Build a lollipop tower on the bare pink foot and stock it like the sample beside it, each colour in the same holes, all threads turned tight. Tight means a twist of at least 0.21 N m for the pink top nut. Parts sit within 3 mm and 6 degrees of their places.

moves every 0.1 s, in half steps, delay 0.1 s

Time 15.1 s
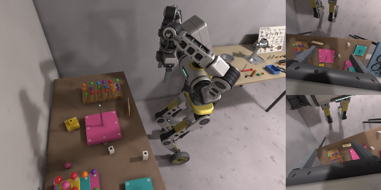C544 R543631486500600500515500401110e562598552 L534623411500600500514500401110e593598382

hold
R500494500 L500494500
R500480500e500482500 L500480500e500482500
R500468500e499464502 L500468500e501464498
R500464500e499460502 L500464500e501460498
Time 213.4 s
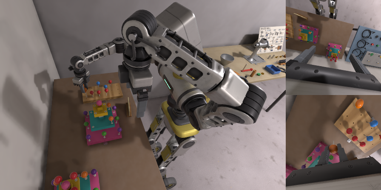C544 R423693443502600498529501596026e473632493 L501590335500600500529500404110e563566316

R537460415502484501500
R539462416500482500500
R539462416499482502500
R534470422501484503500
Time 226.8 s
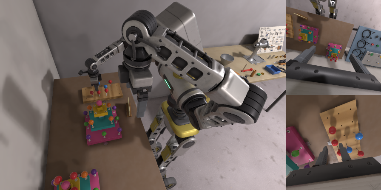C544 R436712469504600507481494598036e486638511 L501590335500600500529500404110e563566316

R502554504
R502532501
R500510500
R500500500
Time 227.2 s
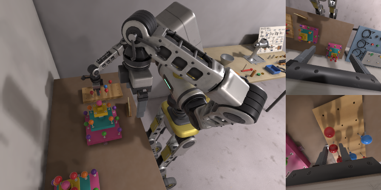C544 R436721470504600507482494598036e485640510 L501590335500600500529500404110e563566316

hold
R500498500500500500487
hold
R500500500
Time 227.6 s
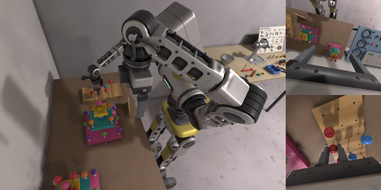C544 R436721470503600507482494598026e485640510 L501590335500600500529500404110e563566316

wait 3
R499468497
R496436491
R494422472499494502500
R494424449498490499500
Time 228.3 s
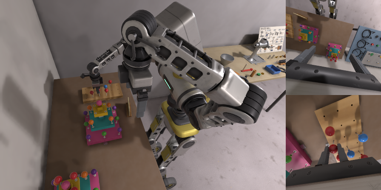C544 R436712468503600507481494598026e486637511 L501590335500600500529500404110e563566316

R491430428498484499500
R489438415498482499500e460476454
R491440409497480501500e461478450
R489440408497480501500e463480446
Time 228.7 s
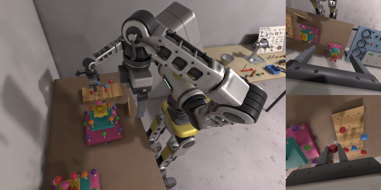C544 R434697452503600506469495595026e478632502 L501590335500600500529500404110e563566316

R489440408496480500500
R490440411496480500500
R492440410497480501500
R497440411497480501500
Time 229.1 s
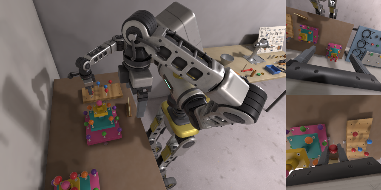C544 R432683430502600503453498588026e471628488 L501590335500600500529500404110e563566316

R507438410497480501500
R521440414497480501500
R535440418497478501500e491464447
R546442423497478501500e495464452
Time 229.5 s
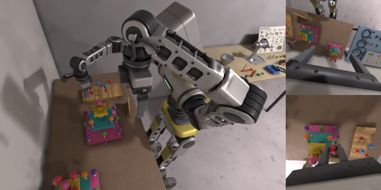C544 R436669411501600501440499580026e467622474 L501590335500600500529500404110e563566316

R557444427497480501500
R559454436497482501500
R544488457497488501500
R524522477500492500500
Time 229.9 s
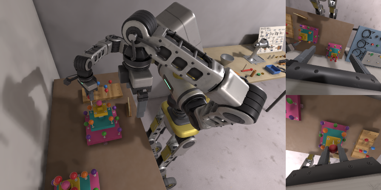C544 R447660398500600500430500572026e467618466 L501590335500600500529500404110e563566316

R508524491
R502510497
hold
hold
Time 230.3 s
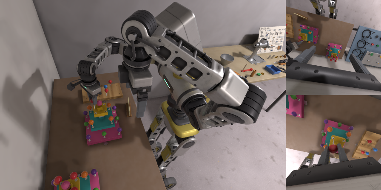C544 R448664396500600500429500570026e466619465 L501590335500600500529500404110e563566316

hold
hold
hold
R500520500
R500540500
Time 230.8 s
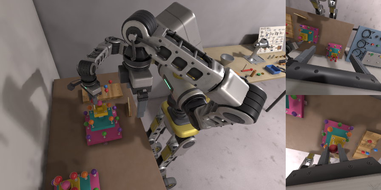C544 R448665396500600500429500570026e466620465 L501590335500600500529500404110e563566316

R500544500
R500534500
R500528500
R500524500497500501500
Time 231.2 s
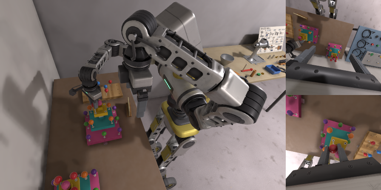C544 R448673396500600500429500570026e466624466 L501590335500600500529500404110e563566316

R499518502494500499500
R499514502491500499500
R500512504491500499500
R501510503493500500500
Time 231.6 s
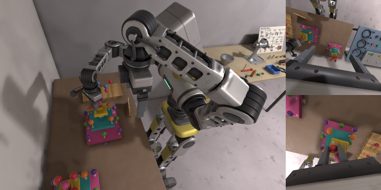C544 R448677397501600495429504570026e466627469 L501590335500600500529500404110e563566316

R499506502496500500500
hold
hold
hold
R500502500500500500510
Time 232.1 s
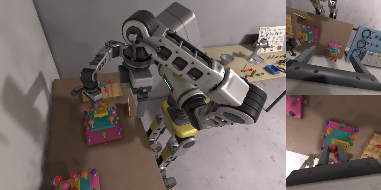C544 R448677397501600493429506570026e466628471 L501590335500600500529500404110e563566316

hold
hold
hold
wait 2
R499464502e502474501
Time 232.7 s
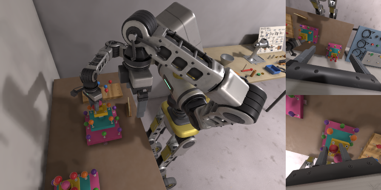C544 R448678397501600493429506570036e466628471 L501590335500600500529500404110e563566316

R496430510500504500500
R485432543501516498500
R473454577502528497500
R464468598500536496500
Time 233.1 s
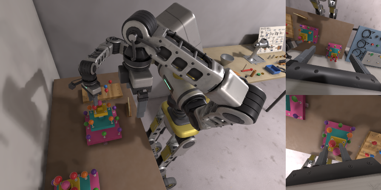C544 R446666403501600493435506576036e468622477 L501590335500600500529500404110e563566316

R464478603501538494500
R465492601503538495500e523494564
R467506595503538495500
R468526589503538495500
